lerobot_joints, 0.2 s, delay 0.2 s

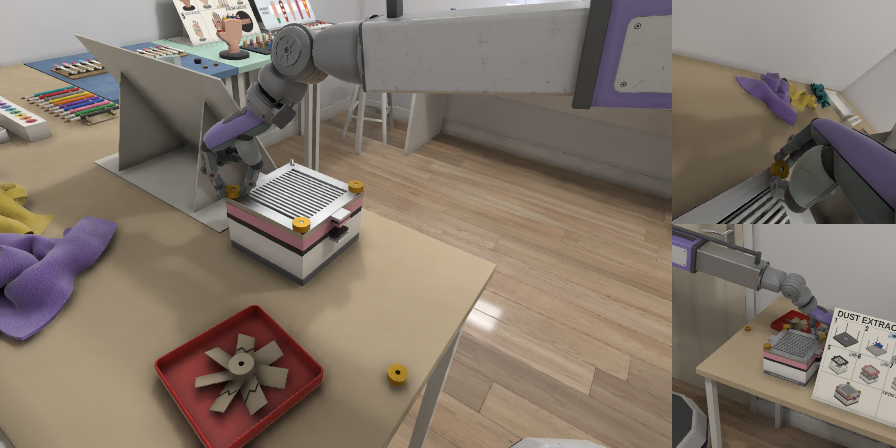R joints -4 80 201 20 -48 -34, 808 113 876, -1 0 -100, 87 49 -1, 18, tips 15 31 121, 24 64 123, 6 63 123, -8 30 73, -17 31 64. Torso joints 695. Base. Camera 392 517 1216, 40 -71 -58, -85 -52 5
{"j1.pos": -3.8, "j2.pos": 80.2, "j3.pos": 201.1, "j4.pos": 20.2, "j5.pos": -48.4, "j6.pos": -34.2, "grip.pos": 19, "thumb_x.pos": 14.6, "thumb_y.pos": 30.7, "thumb_z.pos": 121.2, "index_x.pos": 24.0, "index_y.pos": 63.8, "index_z.pos": 122.8, "middle_x.pos": 5.8, "middle_y.pos": 63.1, "middle_z.pos": 122.7, "ring_x.pos": -8.3, "ring_y.pos": 29.9, "ring_z.pos": 73.0, "little_x.pos": -16.6, "little_y.pos": 30.7, "little_z.pos": 63.7, "t1.pos": 694.6, "forward.pos": 0.0, "left.pos": 0.0, "turn_left.pos": 0.0}

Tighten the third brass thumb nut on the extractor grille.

{"j1.pos": -11.7, "j2.pos": 80.0, "j3.pos": 191.2, "j4.pos": -23.4, "j5.pos": -49.4, "j6.pos": 40.8, "grip.pos": 2, "thumb_x.pos": 17.2, "thumb_y.pos": 47.4, "thumb_z.pos": 115.1, "index_x.pos": 21.9, "index_y.pos": 53.2, "index_z.pos": 120.3, "middle_x.pos": 5.8, "middle_y.pos": 52.5, "middle_z.pos": 118.7, "ring_x.pos": -8.2, "ring_y.pos": 28.3, "ring_z.pos": 66.9, "little_x.pos": -15.6, "little_y.pos": 30.2, "little_z.pos": 59.7, "t1.pos": 694.6, "forward.pos": 0.0, "left.pos": -0.1, "turn_left.pos": 0.0}
